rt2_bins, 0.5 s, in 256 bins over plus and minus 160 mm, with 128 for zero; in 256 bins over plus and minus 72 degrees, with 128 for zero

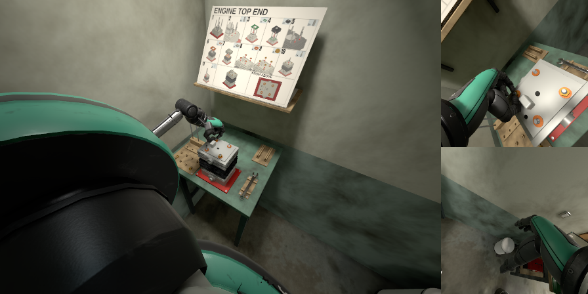R 378 -440 493, 0 0 -100, 100 0 0, 96, tips 15 -12 123, 21 106 124, 4 106 125, -13 107 122, -28 104 102. L 408 413 185, 0 1 -100, -99 14 0, 2, tips 17 -34 106, 18 -58 108, 7 -43 69, -10 -40 61, -21 -40 55. Base. Head 43 45. Camera 63 55 641, 51 48 -71, 68 -73 -1

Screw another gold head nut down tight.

0 128 128 128 128 128 128 0 128 128 128 128 128 128 128 128 128 128 128 128 128 128 128 130 125 128 128 128 39 255 128 127 128 129 129 127 128 128 125 128 127 126 128 127 126 128 128 128 128 128
